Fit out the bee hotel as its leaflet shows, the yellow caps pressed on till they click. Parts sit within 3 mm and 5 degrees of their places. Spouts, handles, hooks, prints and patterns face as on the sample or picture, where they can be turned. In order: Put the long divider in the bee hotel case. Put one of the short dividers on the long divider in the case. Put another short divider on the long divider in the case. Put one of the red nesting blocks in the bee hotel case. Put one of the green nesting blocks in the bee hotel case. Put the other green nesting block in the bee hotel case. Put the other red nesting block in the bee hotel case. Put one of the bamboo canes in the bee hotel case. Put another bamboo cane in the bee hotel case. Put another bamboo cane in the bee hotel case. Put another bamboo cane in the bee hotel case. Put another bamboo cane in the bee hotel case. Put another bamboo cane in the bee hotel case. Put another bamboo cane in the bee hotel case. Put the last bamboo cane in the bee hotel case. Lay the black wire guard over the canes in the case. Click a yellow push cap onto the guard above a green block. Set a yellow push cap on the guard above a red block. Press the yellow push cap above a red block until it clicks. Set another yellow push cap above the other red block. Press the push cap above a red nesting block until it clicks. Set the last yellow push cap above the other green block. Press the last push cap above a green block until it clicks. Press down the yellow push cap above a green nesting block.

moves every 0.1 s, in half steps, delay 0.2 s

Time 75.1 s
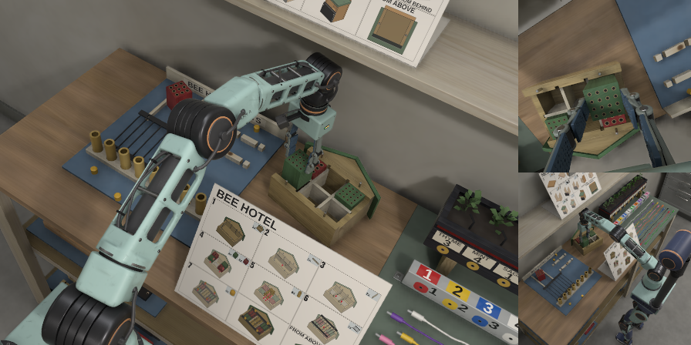C551 R550759474500600499430500571055e490670412

R500540500
R500546500
R500544500
R500538500
R500528500
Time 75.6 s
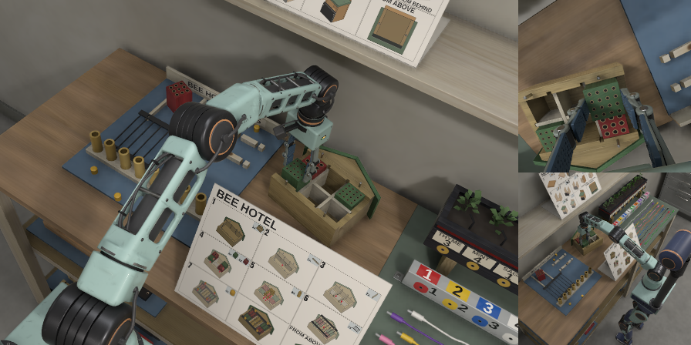C551 R550769474500600499430500571055e491675414

R500516500
R500510500
hold
hold
R500502500501500502510
